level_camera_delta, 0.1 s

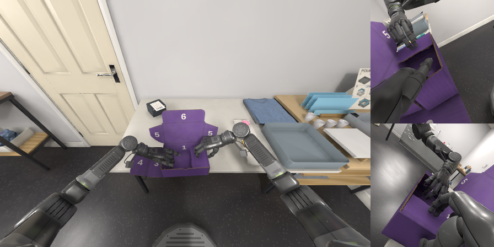R 94 554 355, -30 95 -2, -95 -30 -6, 52, tips 15 13 124, 24 80 125, 6 80 125, -10 41 66, -21 39 60. L -115 617 327, 22 97 -13, -97 20 -16, 0, tips 56 -104 74, 21 -84 125, 4 -93 125, -18 -143 99, -40 -121 88. Base. Head 0 41. Camera 1409, 0 68 73, 100 0 0

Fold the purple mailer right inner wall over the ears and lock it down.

R497508500502500474500t500500500i500500500m500500500r500500499l500500500 L499507498498500501500t500500500i500500500m500499500r500500501l500500500 B500500500
